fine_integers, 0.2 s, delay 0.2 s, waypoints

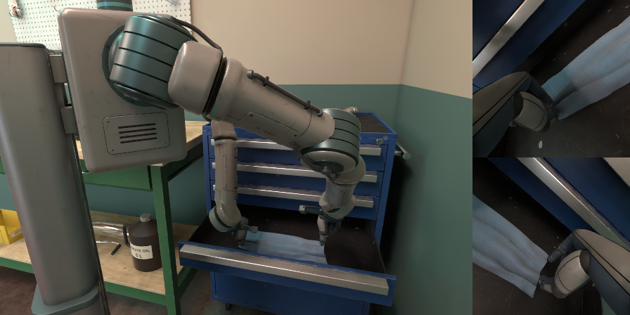R 587 -24 77, 0 5 -100, 67 74 4, 13, tips 15 25 122, 15 70 123, 6 36 87, -8 31 78, -18 33 71. L 384 153 20, 9 11 -99, -69 -71 -14, 0, tips 16 -42 120, 17 -55 121, 7 -32 71, -8 -28 64, -17 -31 56. Camera -15 -597 606, 43 85 -30, 89 -46 -2
58682,-2381,7714,-11152,-29170,-725,1329,1524,2464,12235,1531,6965,12309,602,3622,8669,-848,3124,7842,-1847,3260,7061,38369,15274,1958,-27873,11226,-652,0,1605,-4203,11997,1740,-5549,12094,727,-3247,7120,-770,-2833,6416,-1700,-3118,5636

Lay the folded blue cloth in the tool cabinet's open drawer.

58679,-2331,7673,-11156,-29168,-726,1365,1537,2402,12201,1537,6993,12244,595,3576,8619,-849,3112,7808,-1812,3287,7113,38822,15715,2758,-27907,11222,-780,0,1894,-6645,10687,2211,-2813,10778,712,-3233,6979,-782,-2840,6277,-1663,-3127,5706
